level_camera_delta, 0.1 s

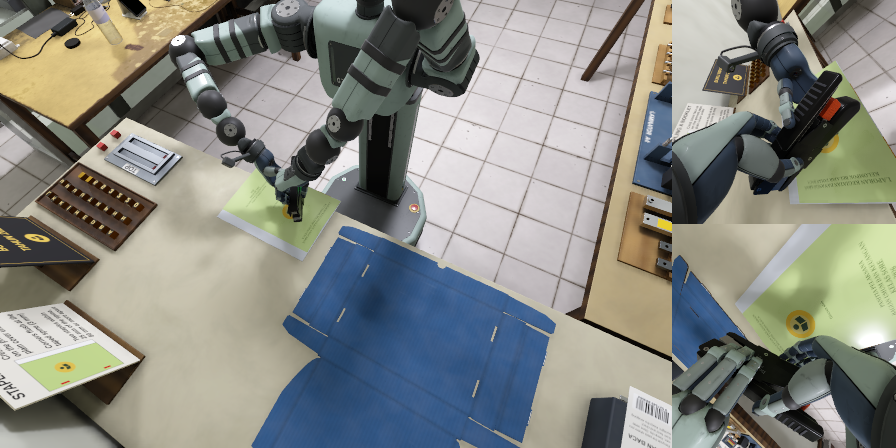R -152 697 502, 88 1 -47, -3 100 -4, 61, tips 12 -1 106, 17 72 106, 3 74 106, -11 75 103. L -144 688 465, 6 100 -3, 100 -6 -5, 19, tips 13 -23 104, 17 -55 105, 4 -55 105, -10 -54 102. Base. Camera 1606, -6 87 48, 100 6 0

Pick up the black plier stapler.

R500500500500500500489t500504501i500497500m500498500r500498500 L500500500500500500486t503472488i500515495m501509496r501506498 B500500500
